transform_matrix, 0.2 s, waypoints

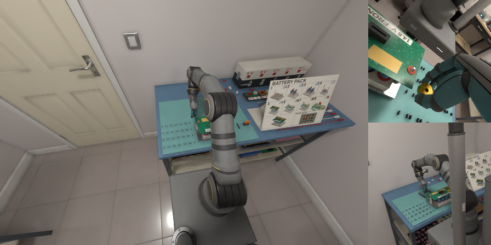R 465 7 120, 0 0 -100, -97 25 0, 17, tips 13 24 104, 18 52 105, 4 53 105. Base. Camera 18 145 651, 59 -11 -80, -18 -98 0
matrix: -0.250 -0.968 0.005 0.465 -0.968 0.250 0.001 0.007 -0.002 -0.004 -1.000 0.120; gripper: 0.017; thumb: 0.013 0.024 0.104; index: 0.018 0.052 0.105; middle: 0.004 0.053 0.105
base: 0.000 0.000 0.000

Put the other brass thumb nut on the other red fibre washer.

matrix: -0.251 -0.968 0.008 0.462 -0.968 0.251 0.001 0.007 -0.003 -0.008 -1.000 0.121; gripper: 0.002; thumb: 0.015 0.036 0.100; index: 0.017 0.045 0.102; middle: 0.004 0.048 0.103
base: -0.023 0.002 0.000
